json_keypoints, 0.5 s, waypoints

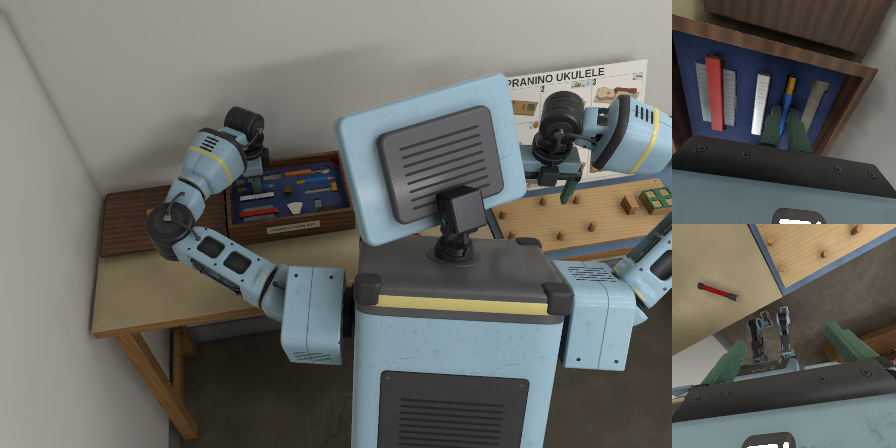R 322 -174 272, 0 0 -100, 0 -100 0, 110. L 507 454 63, 0 0 -100, 97 24 0, 10. Base. Camera -486 137 1183, 62 7 -79, 8 -100 -3
{"right": {"points": [321.8, -173.8, 392.1, 322.0, -108.7, 272.1, 321.8, -238.7, 272.1]}, "left": {"points": [507.0, 453.4, 182.5, 521.8, 457.3, 62.5, 492.3, 450.1, 62.5]}, "base": [0.0, 0.0, 0.000]}

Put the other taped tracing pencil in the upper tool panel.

{"left": {"points": [506.6, 452.5, 185.5, 528.8, 458.1, 65.5, 484.7, 447.4, 65.5]}, "base": [0.0, -0.1, 0.000]}
